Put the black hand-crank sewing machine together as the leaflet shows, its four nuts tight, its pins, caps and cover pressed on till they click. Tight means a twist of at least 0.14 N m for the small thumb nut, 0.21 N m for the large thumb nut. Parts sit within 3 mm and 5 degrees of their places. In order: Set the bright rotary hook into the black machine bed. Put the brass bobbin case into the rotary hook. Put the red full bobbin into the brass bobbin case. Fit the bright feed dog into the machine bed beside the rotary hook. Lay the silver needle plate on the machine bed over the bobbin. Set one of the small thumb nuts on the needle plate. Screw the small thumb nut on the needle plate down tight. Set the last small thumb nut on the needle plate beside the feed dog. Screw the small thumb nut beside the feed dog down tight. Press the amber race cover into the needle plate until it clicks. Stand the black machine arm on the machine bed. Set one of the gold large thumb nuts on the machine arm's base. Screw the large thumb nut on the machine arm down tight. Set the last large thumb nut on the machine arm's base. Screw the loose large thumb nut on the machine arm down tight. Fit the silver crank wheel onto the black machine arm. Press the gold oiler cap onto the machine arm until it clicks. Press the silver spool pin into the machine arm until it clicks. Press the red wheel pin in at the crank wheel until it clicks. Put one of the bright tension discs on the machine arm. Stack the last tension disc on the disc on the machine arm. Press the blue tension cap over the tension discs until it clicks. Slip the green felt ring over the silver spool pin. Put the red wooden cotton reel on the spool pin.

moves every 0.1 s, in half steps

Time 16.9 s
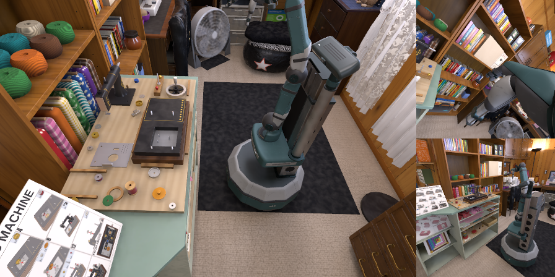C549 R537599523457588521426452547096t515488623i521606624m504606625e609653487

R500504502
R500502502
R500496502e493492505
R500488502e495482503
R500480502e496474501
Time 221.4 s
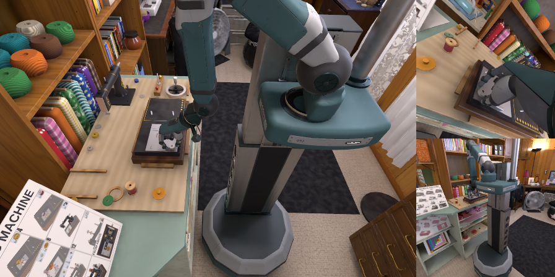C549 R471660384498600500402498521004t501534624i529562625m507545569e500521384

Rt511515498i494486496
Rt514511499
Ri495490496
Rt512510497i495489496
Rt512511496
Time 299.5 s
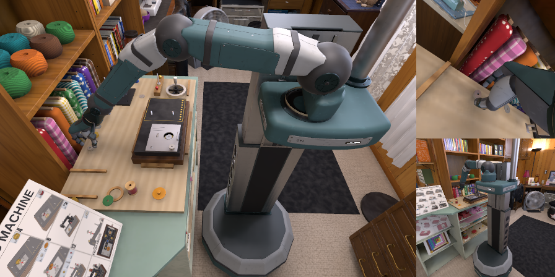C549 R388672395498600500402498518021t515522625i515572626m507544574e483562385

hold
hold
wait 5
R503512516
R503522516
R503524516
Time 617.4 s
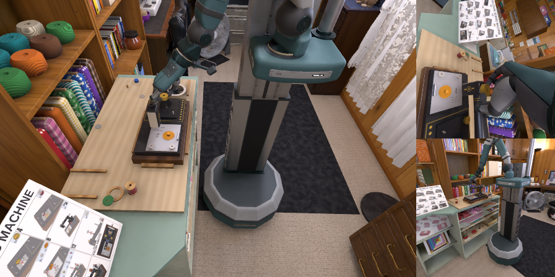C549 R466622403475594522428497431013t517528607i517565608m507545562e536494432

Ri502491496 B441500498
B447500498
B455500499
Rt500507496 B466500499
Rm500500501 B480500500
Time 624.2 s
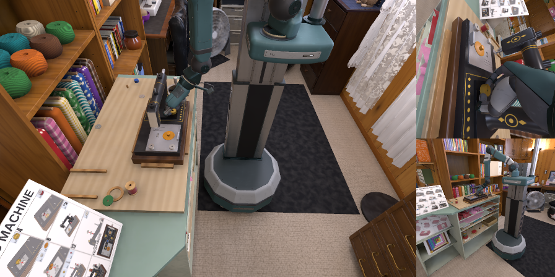C549 R466663430474594523433499426013t517528607i517565608m507545563e505525445

R502500500
hold
hold
hold
hold
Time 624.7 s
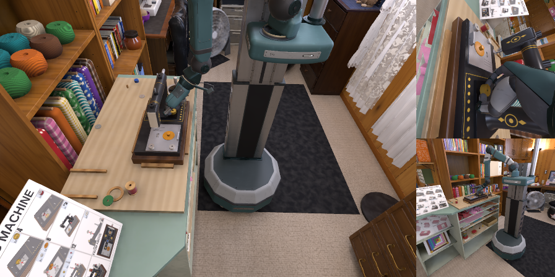C549 R466662430474594523433499426013t517528607i517565608m507545563e505525445

hold
Rt501506498i501495498m500500501
Rt500498500i500504500m500500502
Rt499497500i501505500m500500503
Rt494498500i505503500
Rt489500500i510499500m500500503
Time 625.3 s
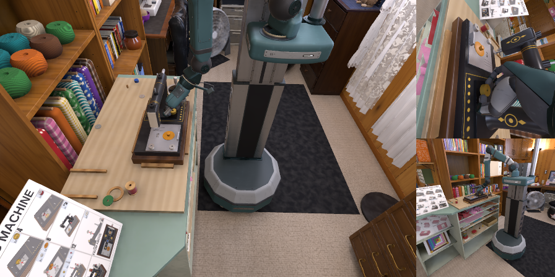C549 R467662430473594523433499426017t514525607i520569608m507545566e505525445

R500502500t487503500i513496500
Rt490504500i509495500
Rt497507499i503493499m500500501
Rt504510498i496490497
Rt508512497i494488496m500500501
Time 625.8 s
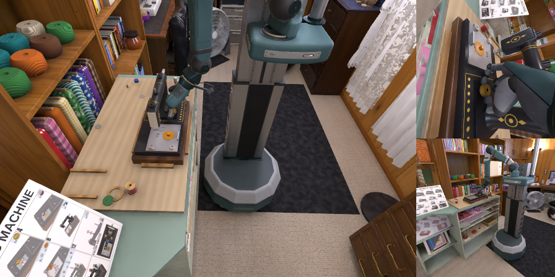C549 R466662430473594523433499426006t504532606i529560607m506545568e505525445

Rt509509498
Ri495493497m500500501
Rt509507497i494493496
Ri493494496
Rt510507496
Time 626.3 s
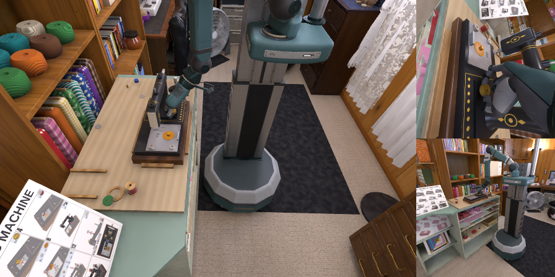C549 R467662430474594523433499426007t507532608i526562608m506545569e505525445

Rt511507495i494493495
Rt511507495i495492495m500500501
Rt510508495
Ri498490495
Rt503497500i497500499
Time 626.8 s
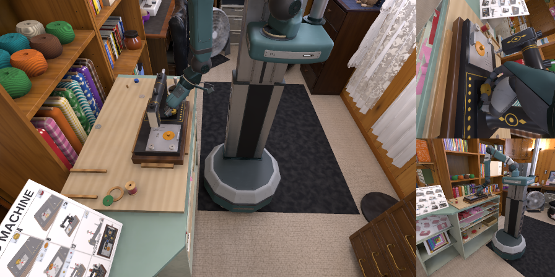C549 R467663431474594523433500426010t514530607i519565609m506545570e505525445

Rt503496500i498503499
Rt502495500i499504499
Rt498497500i503503500
Rt492499500i508500500
Rt487502500i512496500
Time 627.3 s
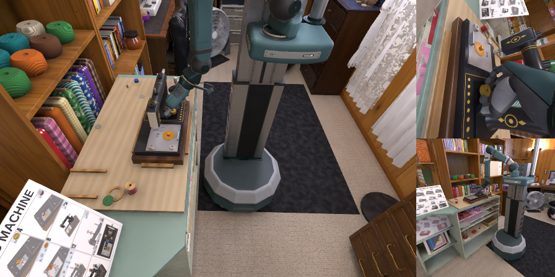C549 R466662430473594523433499426017t511525607i523569609m506545570e505525445

Rt487504500i511495500
Rt494506499i506494499
Rt502509499i499491498
Rt507512498i494489496
Rt509509498i494490496
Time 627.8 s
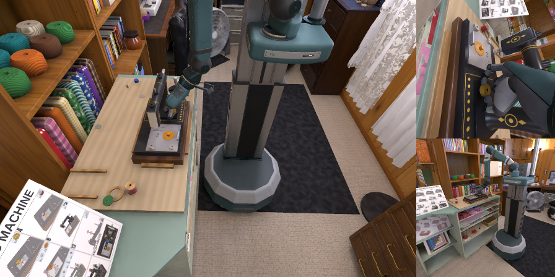C549 R466662430473594523433499426005t504533607i529560607m506545570e505525445

hold
Rt509507497i495493496
Rt509507497
Rt510507496i494494496
Rt510507496i494493496
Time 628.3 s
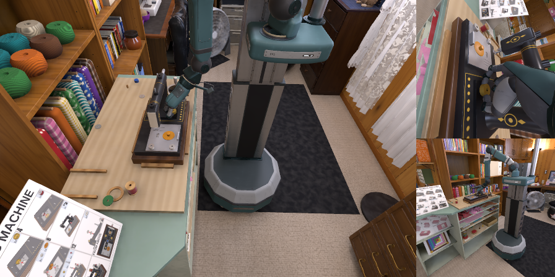C549 R467662430474594523433499426007t508532608i526562608m506545570e505525445

Rt511507495i494493495
Rt510507495i495492495
Rt509508496
Rt504497500i496500499
Rt503496500i498502499
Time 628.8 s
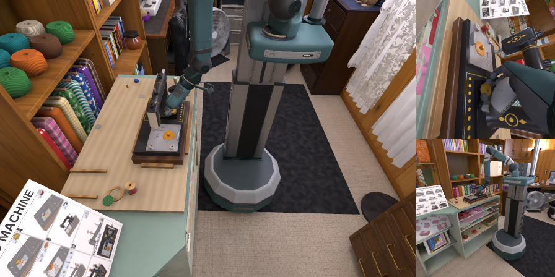C549 R467663430474594523433500426011t515529607i518566609m506545570e505525445

Rt503495500i499504499
Rt500496500i502503499
Rt494499500i506501500
Rt489501500i511498500
Rt487504500i512495500
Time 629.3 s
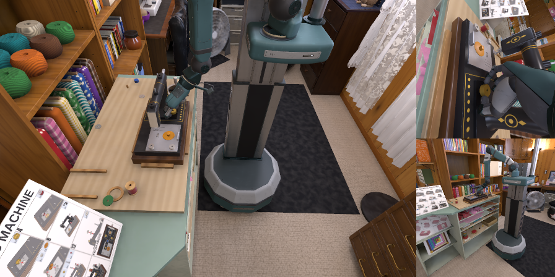C549 R466662430473594523433499426016t509526607i526568608m506545570e505525445

Rt491505500i508495500
Rt498507500i501493499
Rt505510498i495490497
Rt508512497i493488496
Rt509508498i495492497
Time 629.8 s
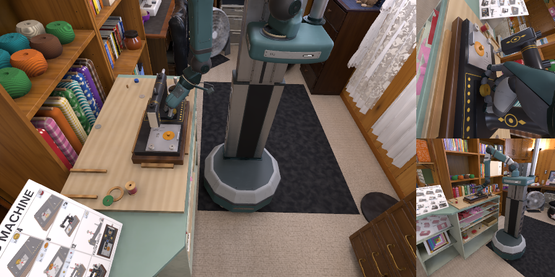C549 R466662430473594523433499426005t504532607i529560608m506545570e505525445

hold
Rt509507497i495493496
Rt510508496
Rt510508495i494493495
Rt511508495i494493495
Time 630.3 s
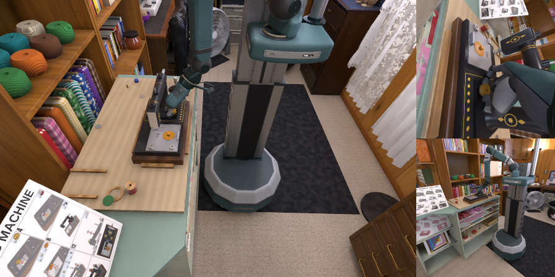C549 R467662430474594523433499426008t509531608i525563609m506545570e505525445

Rt510508495i494492495
Rt510508495i496491495
hold
Rt503496500i498501498
Rt502495500i499504498
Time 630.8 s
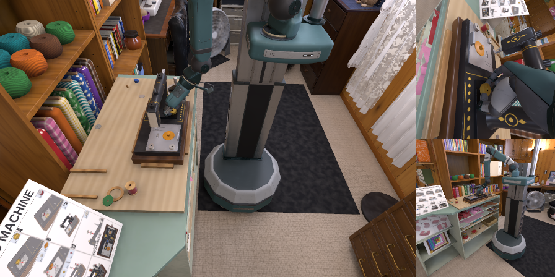C549 R467662430474594523433499426012t515529606i518566609m506545570e505525445

Rt501495500i500504498
Rt497498500i504503500
Rt491500500i509499500
Rt487502500i513496500
Rt488504500i510495500
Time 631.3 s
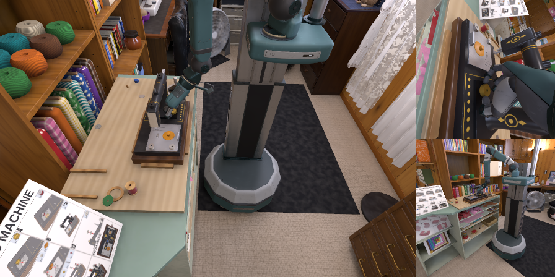C549 R466662430473594523433499426015t506526606i528567608m506545570e505525445

Rt495506500i504493499
R502502500t503510499i498491498
Rt508512498i494488496
Rt509509498i494491497
Rt509508498
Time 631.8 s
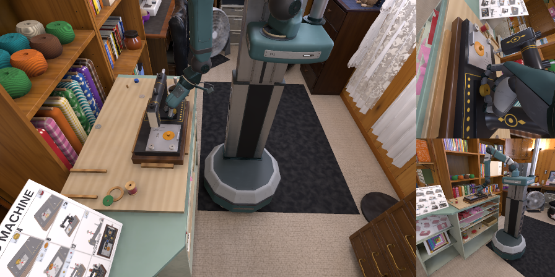C549 R466662430473594523433499426005t504533607i529559607m506545570e505525445

Rt509507497
Rt510507497i495493496
Rt510507496i494494496
Rt511507495i494493495
Rt510507495i494492495
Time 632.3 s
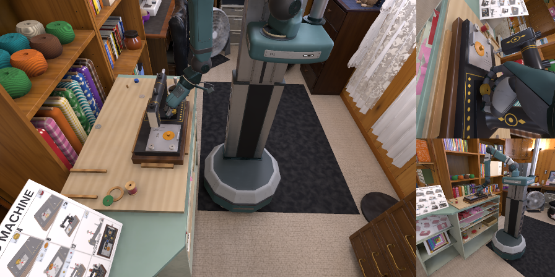C549 R467662430474594523433499426008t510531607i523564609m506545570e505525445

Rt510508495
Ri497490495
Rt504496500i497500498
Rt503495500i498502498
Rt502495501i499504498
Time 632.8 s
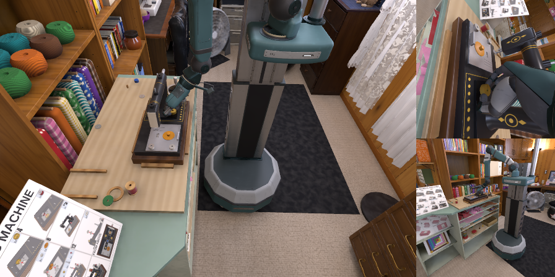C549 R467662430474594523433499426014t516527606i517566608m506545570e505525445

Rt499497500i503503499
Rt493499500i507501500
Rt488502500i512497500
Rt487504500i511495500
Rt492505500i507494500
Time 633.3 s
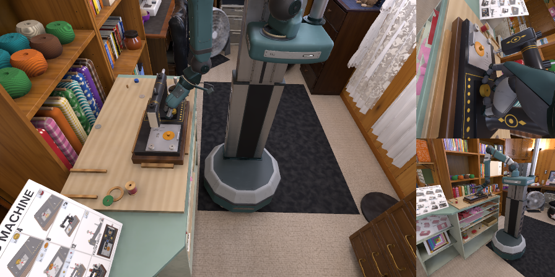C549 R466662430473594523433499426013t504528607i530565608m506545570e505525445

Rt500508500i500492499
Rt506511498i495489497
Rt508512497i493489496
Rt509508498i495493497
Rt509507497i495493496
